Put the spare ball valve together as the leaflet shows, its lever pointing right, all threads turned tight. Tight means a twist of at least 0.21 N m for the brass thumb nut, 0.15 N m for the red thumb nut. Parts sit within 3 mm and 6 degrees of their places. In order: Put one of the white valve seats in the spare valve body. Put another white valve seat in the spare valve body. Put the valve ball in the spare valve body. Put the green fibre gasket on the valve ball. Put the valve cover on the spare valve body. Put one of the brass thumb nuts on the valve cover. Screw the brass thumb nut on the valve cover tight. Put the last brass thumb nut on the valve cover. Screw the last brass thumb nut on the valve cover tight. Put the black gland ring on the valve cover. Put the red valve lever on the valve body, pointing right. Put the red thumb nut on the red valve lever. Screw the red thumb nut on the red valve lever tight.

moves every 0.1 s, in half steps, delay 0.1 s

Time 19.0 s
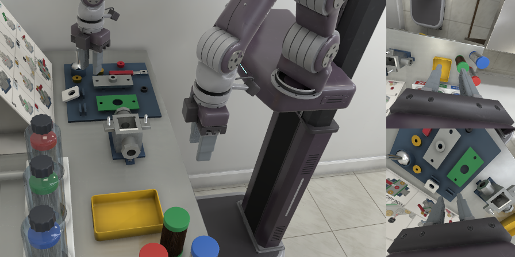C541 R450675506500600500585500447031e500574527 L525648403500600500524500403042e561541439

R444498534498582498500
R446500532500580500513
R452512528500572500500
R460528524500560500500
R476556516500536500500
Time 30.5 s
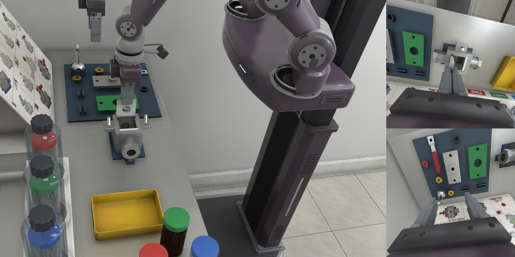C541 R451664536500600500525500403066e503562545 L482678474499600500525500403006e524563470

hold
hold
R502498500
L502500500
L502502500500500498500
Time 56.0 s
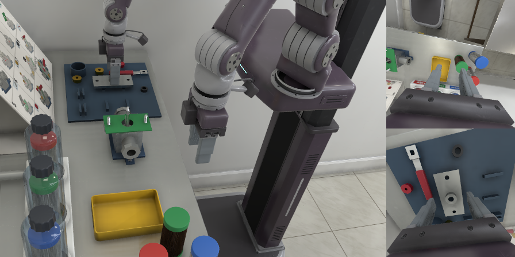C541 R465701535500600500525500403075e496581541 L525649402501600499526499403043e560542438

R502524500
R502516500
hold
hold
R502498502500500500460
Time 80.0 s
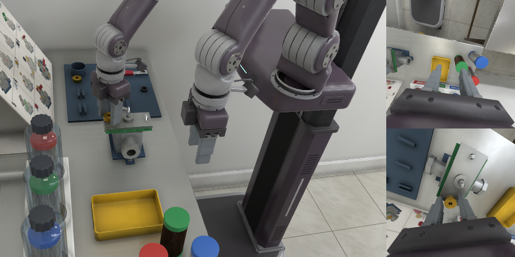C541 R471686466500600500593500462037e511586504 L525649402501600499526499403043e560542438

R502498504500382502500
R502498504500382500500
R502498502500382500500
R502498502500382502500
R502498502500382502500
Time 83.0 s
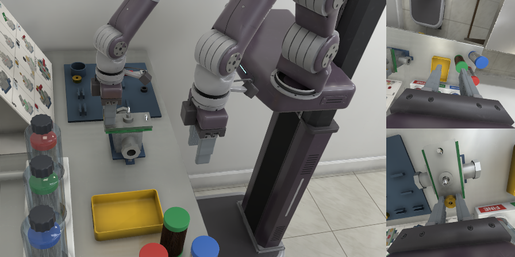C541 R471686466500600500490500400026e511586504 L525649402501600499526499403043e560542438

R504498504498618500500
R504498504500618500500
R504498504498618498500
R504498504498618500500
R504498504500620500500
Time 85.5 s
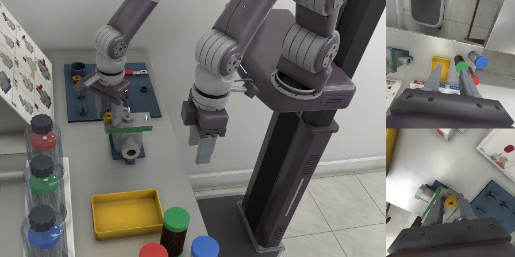C541 R471686466500600501415499552037e511587504 L525649402501600499526499403043e560542438

R502498504500454500500
R506498506500408500500
R506498504500386500500
R502498502500382500500
R500498502500382500500
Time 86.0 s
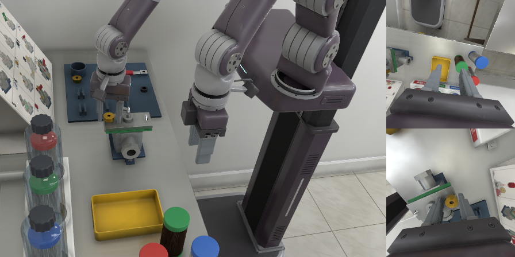C541 R471686466500600500403500477037e511586504 L525649402501600499526499403043e560542438

R502498504500382500500
R502496504500382500500
R502496502500382500500
R502498502500380500500
R502498502500380500500
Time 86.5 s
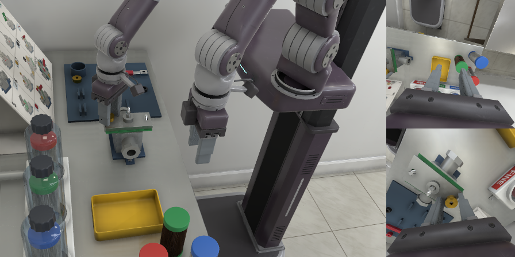C541 R471686466500600500478500403037e511586504 L525649402501600499526499403043e560542438

R502498502500382500500
R500498502500382500500
R500498504502382500500
R502498504500382502500
R502498502500382502500
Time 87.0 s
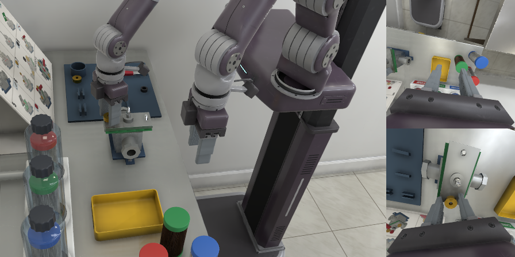C541 R471686466500600500577500436037e511586504 L525649402501600499526499403043e560542438

R502496502500382500500
R502496502500380500500
R500498502500380500500
R502498502500382502500
R502498502500382502500
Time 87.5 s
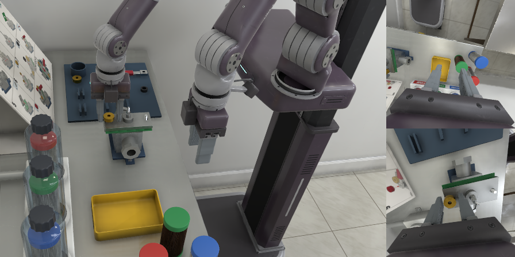C541 R471686466500600500587500550037e511586504 L525649402501600499526499403043e560542438

R502498502500382500500
R502498504500382500500
R500498504500382502500
R500498502500380502500
R502496502500380500500
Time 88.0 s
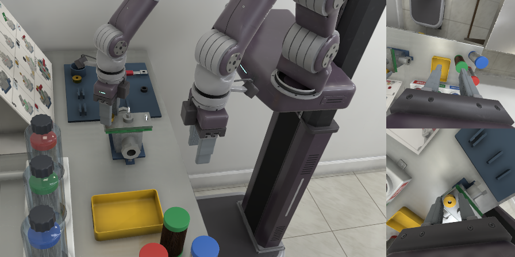C541 R471686466500600500505500600037e511586504 L525649402501600499526499403043e560542438

R502496502500388500500
R502498502500426500500
R502498502500476500463
R502498502500540500500
R500498502498592500500
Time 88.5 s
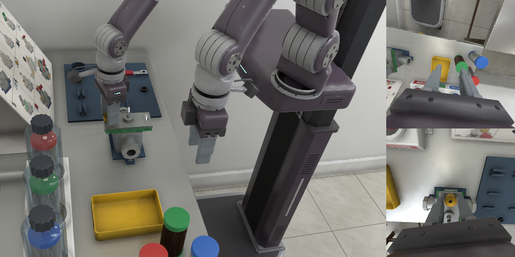C541 R471686466500600500472500596028e511586504 L525649402501600499526499403043e560542438

R500498502498614500500
R500498504500618500500
R502498504500620500500
R502498506500620500500
R502498506500618500500
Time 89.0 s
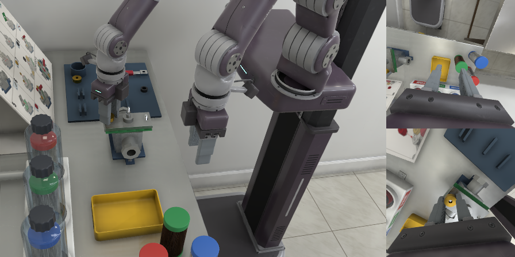C541 R471686466500600500573500568027e511586504 L525649402501600499526499403043e560542438

R504498506500618498500
R504500506500618498500
R504500506500618498500
R504500506500620498500
R506500506500620498500
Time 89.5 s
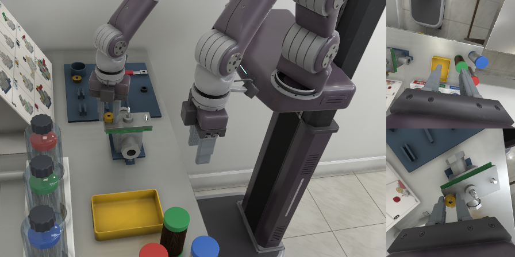C541 R471686466499600500594501465026e511586504 L525649402501600499526499403043e560542438

R506500506500618498500
R506500506500618498500
R506500506500618498500
R506500506498618498500
R506500506498620498500
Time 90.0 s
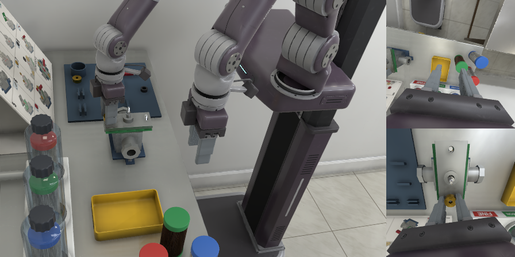C541 R471686466499600500511500401026e511586504 L525649402501600499526499403043e560542438

R506500504498620498500
R506500504500618498500
R506500504500618498500
R506500504498618498500
R506500504498618498500
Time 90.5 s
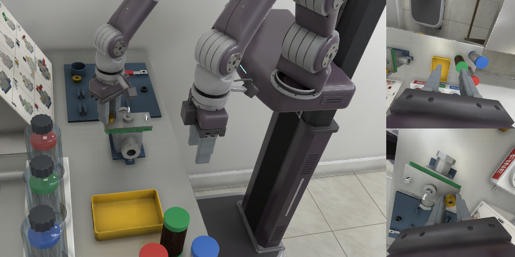C541 R471686466500600500422500437026e511586504 L525649402501600499526499403043e560542438

R506500504500620498500
R506500504500620500500
R506500504500618500500
R506500502498612498500
R506500502498574500500
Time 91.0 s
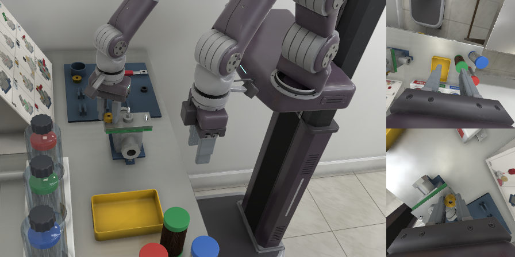C541 R471686466500600500408500540026e511586504 L525649402501600499526499403043e560542438

R504500504500530500500
hold
hold
R504500504500498498511
hold
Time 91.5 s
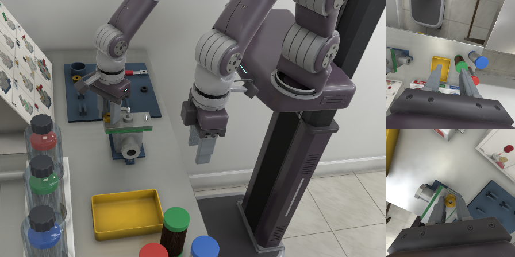C541 R471686466500600500414500552030e511586504 L525649402501600499526499403043e560542438

hold
hold
R502496502500496500500
R502498502500456500500
R502498502500410502500
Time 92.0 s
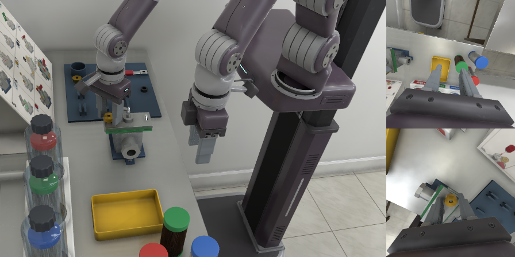C541 R471686467500600500408500540037e511586504 L525649402501600499526499403043e560542438

R502498502500386502500
R502498502500382500500
R502498502500382500500
R500498502500382500500
R500498502500380500500
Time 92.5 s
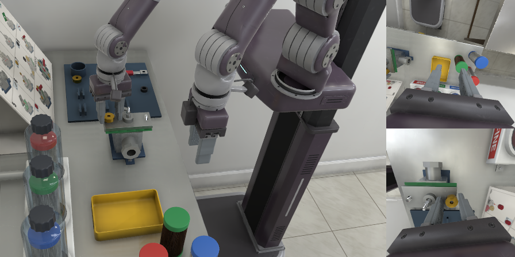C541 R471686466500600500422500438037e511586504 L525649402501600499526499403043e560542438

R502498502500380500500
R502498504500382500500
R502498504500382500500
R502498502500382502500
R502498502500382502500
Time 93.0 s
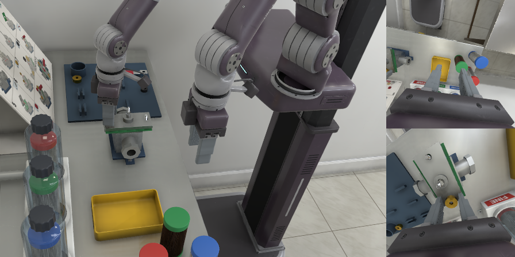C541 R471686466500600500521500402037e511586504 L525649402501600499526499403043e560542438

R502498502500382500500
R500498502502380500500
R500498502500380500500
R502498502500382500500
R502498504500382502500
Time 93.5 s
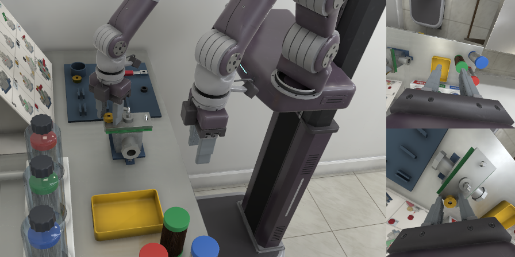C541 R471686466500600500597500475037e511587504 L525649402501600499526499403043e560542438

R502498504500382502500
R502498502500382500500
R502498502500382500500
R500498502500380500500
R502498502500380502500
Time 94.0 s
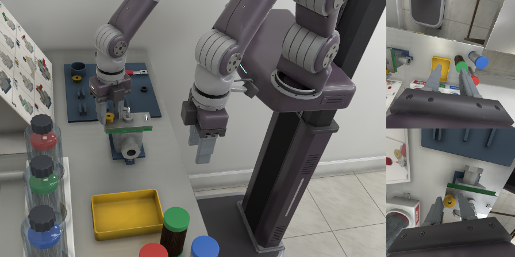C541 R471686466500600500556500583037e511587504 L525649402501600499526499403043e560542438

R502498502500382502500
R502498502500382500500
R502498502500382500500
R500498504500388500500
R500498504500426500500
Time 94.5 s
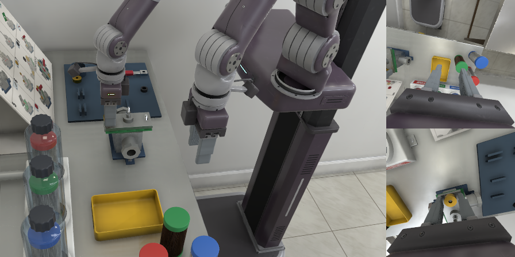C541 R471686467500600501457500590037e511587504 L525649402501600499526499403043e560542438

R502498502500476500463
R502498502498538500500
R502498502498588500500
R502498502500612500500
R502498504500616500500
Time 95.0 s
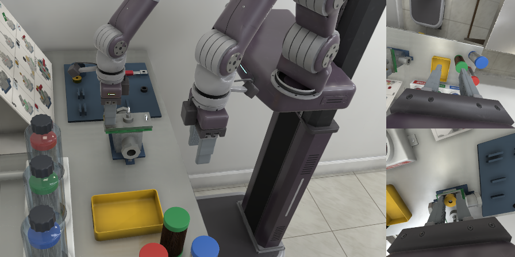C541 R471686466500600500503500600028e511587504 L525649402501600499526499403043e560542438

R502498504500616500500
R502498506500616500500
R502498506500616500500
R502498506500616498500
R504498506500614498500
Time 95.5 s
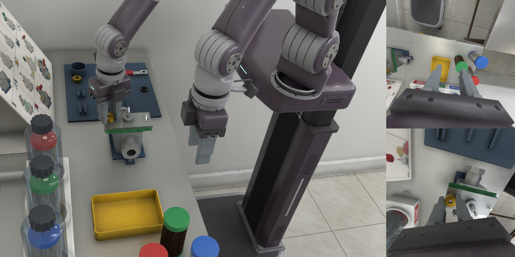C541 R471686466500600500590500544027e511586504 L525649402501600499526499403043e560542438

R504498506500614498500
R504500506500616498500
R506500506500616498500
R506500506500616498500
R506500506500616498500
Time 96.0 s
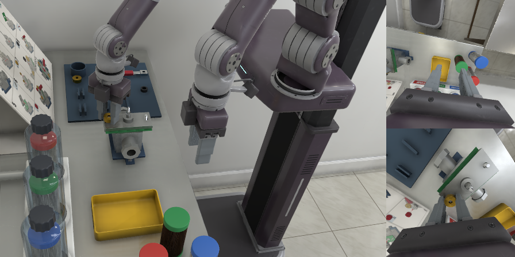C541 R471686466499600500582501442026e511586504 L525649402501600499526499403043e560542438

R506500506500616498500
R506500506500616498500
R506500506498616498500
R508500506498614498500
R508500504498614498500
